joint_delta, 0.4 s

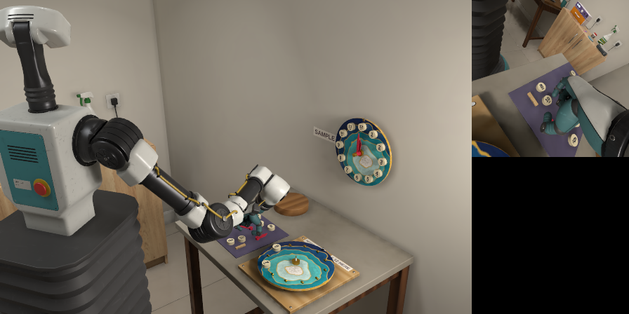R joints 18 32 76 68 -92 -83, 427 -360 845, 0 0 -100, 21 98 0, 23, tips 16 21 106, 17 73 107, 7 44 74, -10 40 66, -21 39 59. Torso joints 439. Base. Camera -821 -797 1729, 85 32 -41, 34 -94 -4

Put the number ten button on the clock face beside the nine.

R513457485457516513501t500500500i500500500m500500500r500500500l500500500 B500500500
